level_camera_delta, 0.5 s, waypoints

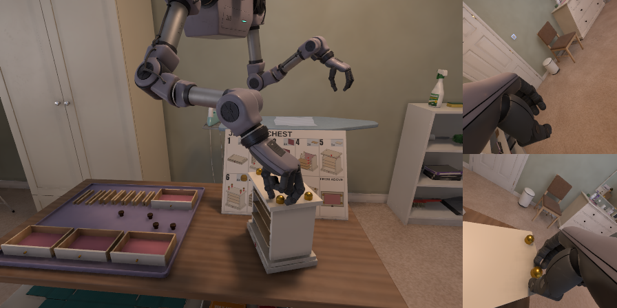R 107 300 530, -2 100 0, 89 1 -45, 25, tips 15 27 124, 22 67 125, 5 67 125, -11 40 66, -27 38 59. L 489 138 1206, 12 99 0, -82 10 56, 25, tips 15 -27 124, 22 -67 125, 5 -66 125, -13 -67 122, -32 -68 110. Base. Camera 1329, -1 35 94, 100 2 0

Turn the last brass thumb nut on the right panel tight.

R501497500501465498501t500500500i500500500m500501500r500500500l500500499 L500500500500500500501t500500500i500500501m500500500r500500500l500500500 B500500500
